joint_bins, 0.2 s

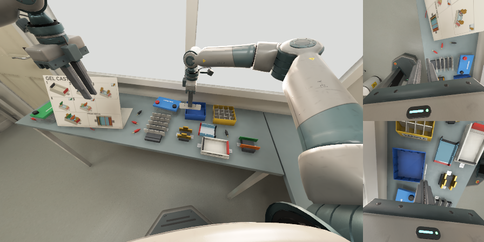R joints 100 28 -105 87 -81 80 -16, 671 -145 136, 0 0 -100, -96 29 0, 1. L joints 112 47 -88 105 109 -103 130, 555 264 335, 0 0 -100, 94 -35 0, 18. Torso joints 655. Camera 135 -11 598, 66 -10 -74, -15 -99 0

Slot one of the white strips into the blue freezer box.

122 133 127 118 125 126 112 0 128 128 128 128 128 128 128 35 128
